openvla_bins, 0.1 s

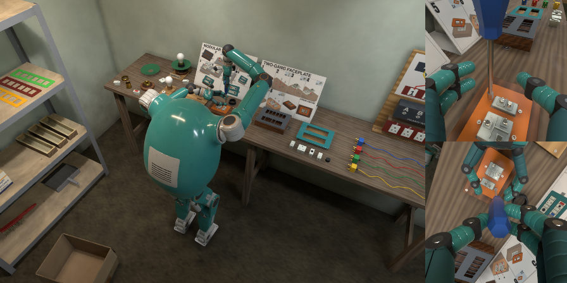R 87 -356 1871, 0 66 75, -6 -75 66, 14, tips 0 -15 145, 12 17 146, -12 15 146. L 81 -267 1963, 94 31 17, -12 73 -67, 50, tips 0 34 145, 12 -33 147, -12 -33 147. Base. Camera 2171, 0 -68 -73

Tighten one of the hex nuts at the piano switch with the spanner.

128 128 128 129 100 97 1 128 128 128 128 128 128 128 128 128 128 128 128 128 128 128 102 128 128 128 128 128 128 128 128 128 128 128 128
